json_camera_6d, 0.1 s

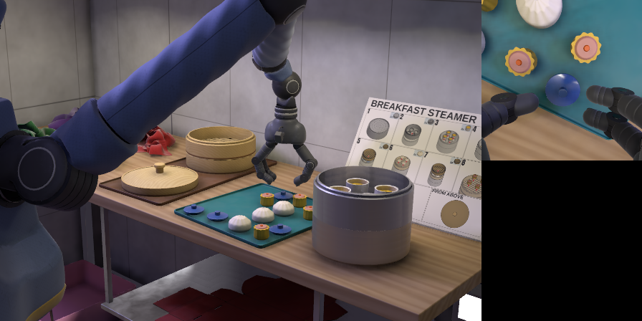R 117 57 1873, -1 96 27, -94 -10 34, 53, tips 0 -38 163, 15 37 164, -15 37 164. Base. Camera 1455, 0 -96 -28
{"arm": {"position": [0.117, 0.057, 1.873], "rotation": [-0.353, 0.251, -0.902, -0.936, -0.104, 0.337], "gripper": 0.053, "thumb": [0.000, -0.038, 0.163], "index": [0.015, 0.037, 0.164], "middle": [-0.015, 0.037, 0.164]}, "base": [0.000, 0.000, 0.000]}

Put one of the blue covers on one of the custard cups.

{"arm": {"position": [0.117, 0.074, 1.879], "rotation": [-0.353, 0.251, -0.901, -0.936, -0.104, 0.337], "gripper": 0.053, "thumb": [0.000, -0.038, 0.163], "index": [0.015, 0.038, 0.164], "middle": [-0.015, 0.038, 0.164]}, "base": [0.000, 0.000, 0.000]}
